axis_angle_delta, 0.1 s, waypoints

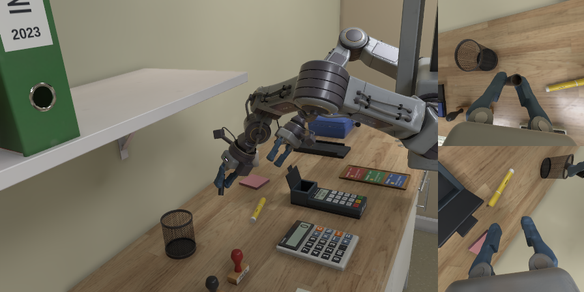R 436 48 137, 41 56 -72, 23 70 68, 32. L 503 262 154, 53 13 -84, -38 -85 -37, 14. Base. Camera 75 1038 603, 45 -81 -36, -89 -46 -8

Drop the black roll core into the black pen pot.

right position: 6.0 -10.4 -1.4; rotation: -0.72 -0.27 0.63 26.4; gripper: 6.0
left position: 4.5 10.1 -0.4; rotation: 0.11 -0.87 0.49 9.7; gripper: 1.1
base: 0.0 0.0 0.0
